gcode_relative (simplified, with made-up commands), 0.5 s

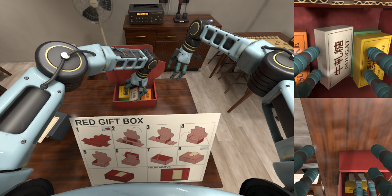R 619 -148 135, -2 31 -95, -100 -6 0, 74, tips 18 -45 131, 19 45 131, -19 45 131, -19 -45 131. L 541 73 56, -2 36 -93, -5 93 36, 62, tips 19 39 131, 19 -39 131, -19 -39 131, -19 39 131. Base. Head 0 53. Camera 129 -1 544, 60 0 -80, 0 -100 0

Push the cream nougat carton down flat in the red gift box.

T1 G91 G1 X0.0 Y0.0 Z0.0 A0.0 B0.0 C0.0 S74.2
T2 G91 G1 X0.5 Y-7.1 Z3.4 A-0.5 B0.1 C0.0 S60.3
T2 M100 (index) 0.0 0.5 -1.1
